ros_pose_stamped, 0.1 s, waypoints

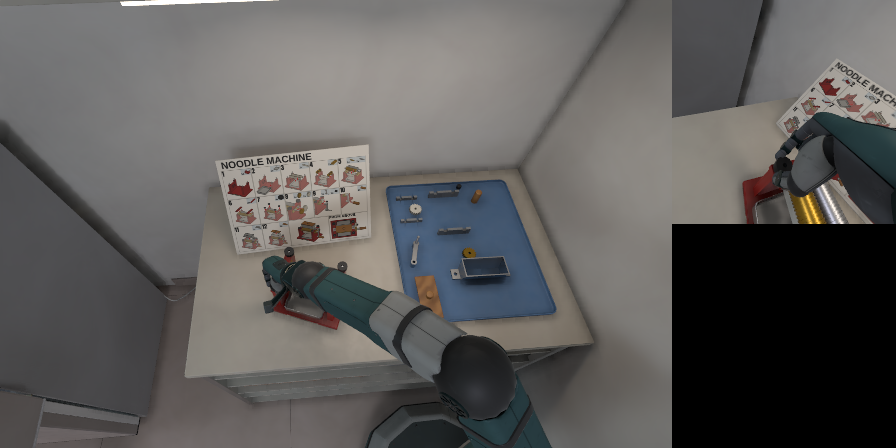R 690 157 135, 2 23 -97, 100 -10 0, 6, tips 7 30 123, 18 59 125, 6 44 65. Base. Camera 306 237 1012, 43 -31 -85, -58 -81 0
pose: {position: {x: 0.6899, y: 0.1574, z: 0.1350}, orientation: {x: -0.736, y: -0.667, z: -0.087, w: 0.078}}
gripper: {position: 0.0061}
thumb: {thumb_x: 0.0070, thumb_y: 0.0303, thumb_z: 0.1229}
index: {index_x: 0.0180, index_y: 0.0590, index_z: 0.1247}
middle: {middle_x: 0.0061, middle_y: 0.0437, middle_z: 0.0647}
base: {forward: 0.0000, left: 0.0000, turn_left: 0.000}

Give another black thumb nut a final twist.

pose: {position: {x: 0.6906, y: 0.1495, z: 0.1352}, orientation: {x: -0.791, y: -0.574, z: -0.171, w: 0.121}}
gripper: {position: 0.0000}
thumb: {thumb_x: 0.0236, thumb_y: 0.0660, thumb_z: 0.1071}
index: {index_x: 0.0226, index_y: 0.0274, index_z: 0.1068}
middle: {middle_x: 0.0061, middle_y: 0.0442, middle_z: 0.0637}
